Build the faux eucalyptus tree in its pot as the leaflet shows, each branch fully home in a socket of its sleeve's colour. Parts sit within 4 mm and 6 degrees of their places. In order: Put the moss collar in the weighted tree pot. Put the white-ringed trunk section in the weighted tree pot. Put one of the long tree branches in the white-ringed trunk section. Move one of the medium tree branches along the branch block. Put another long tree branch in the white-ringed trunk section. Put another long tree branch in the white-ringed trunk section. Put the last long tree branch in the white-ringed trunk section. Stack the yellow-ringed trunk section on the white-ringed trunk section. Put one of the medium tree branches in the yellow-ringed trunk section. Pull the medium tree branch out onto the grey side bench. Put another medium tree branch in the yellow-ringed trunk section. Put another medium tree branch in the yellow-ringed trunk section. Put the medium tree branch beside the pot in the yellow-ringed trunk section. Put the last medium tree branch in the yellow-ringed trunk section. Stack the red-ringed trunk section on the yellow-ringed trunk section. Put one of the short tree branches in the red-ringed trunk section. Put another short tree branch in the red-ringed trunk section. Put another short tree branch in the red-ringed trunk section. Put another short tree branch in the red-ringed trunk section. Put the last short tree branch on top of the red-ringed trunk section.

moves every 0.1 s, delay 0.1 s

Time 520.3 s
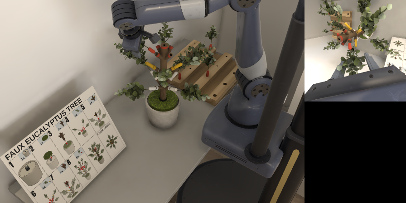C545 R490683494515585551481553417057e564621475

R504504503
R504503503
R504503503
R504504503
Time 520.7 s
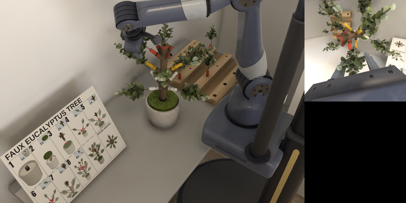C545 R491685494515585551481553417057e564621475

R503504503
R503503502
R503502502
R503502502
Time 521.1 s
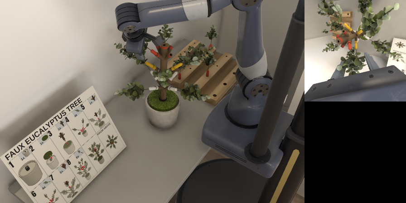C545 R492687495514585551481553417057e565621476

R503502503
R503503503
R500499500
R499499499
